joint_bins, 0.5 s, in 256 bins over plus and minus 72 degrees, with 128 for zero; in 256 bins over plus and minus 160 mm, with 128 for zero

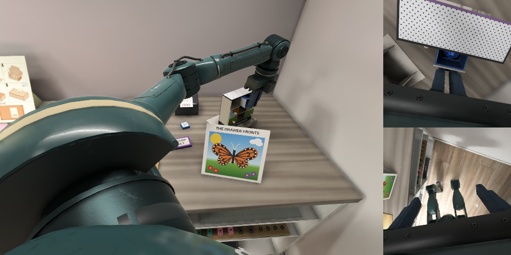R joints 127 31 -97 98 -57 98 -113, 403 -106 351, 0 0 -100, 0 -100 0, 110. L joints 82 44 -69 61 71 -102 104, 576 400 159, 0 11 -99, 100 0 1, 10. Torso joints 367. Base. Head 57 40. Camera 76 71 504, 42 64 -65, 84 -55 0

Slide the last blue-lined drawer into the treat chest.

128 128 128 128 128 128 128 255 128 129 128 125 127 129 124 0 128 128 128 128 128 128
